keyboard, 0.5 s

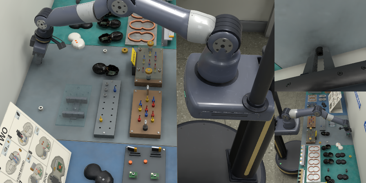R -410 1085 1166, -30 95 1, -6 -1 -100, 16. Base. Camera 1902, 0 74 67, 100 0 0

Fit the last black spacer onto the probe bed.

> d1 r43 s1 x16
